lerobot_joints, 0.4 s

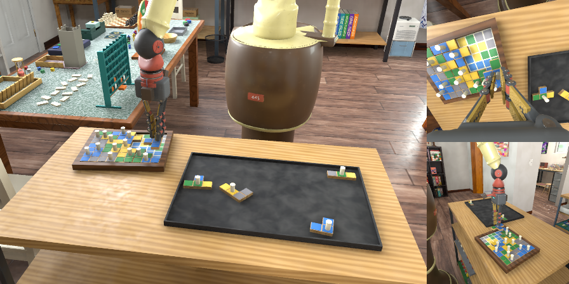R joints 20 31 35 85 0 28 -30, 575 -193 91, 0 0 -100, -17 98 0, 11. Torso joints 383. Camera 1436 409 668, -78 -37 -51, -43 90 0
{"j1.pos": 19.6, "j2.pos": 31.2, "j3.pos": 35.5, "j4.pos": 84.9, "j5.pos": 0.0, "j6.pos": 27.8, "j7.pos": -29.6, "grip.pos": 9, "t1.pos": 382.9}

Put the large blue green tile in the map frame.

{"j1.pos": 19.6, "j2.pos": 33.5, "j3.pos": 36.0, "j4.pos": 83.6, "j5.pos": 0.0, "j6.pos": 26.3, "j7.pos": -29.6, "grip.pos": 0, "t1.pos": 382.8}
